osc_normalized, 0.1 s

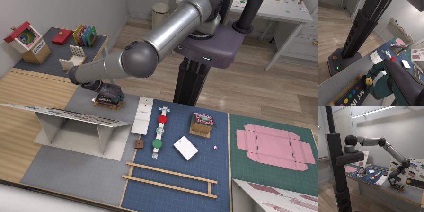R 356 -262 909, 0 0 -100, -61 79 0, 14, tips 10 32 123, 24 60 125, 7 62 126, -10 43 56, -22 42 51. Base. Camera 712 164 1644, -50 -24 -83, -49 87 4

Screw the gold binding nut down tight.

[0.000, 0.000, 0.000, 0.000, 0.000, 0.000, 1.00, 0.010, 0.002, -0.001, 0.000, 0.000, 0.000, 0.000, 0.000, 0.000, 0.000, 0.000, 0.000, 0.000, 0.000, 0.000, 0.000, 0.000, 0.000]
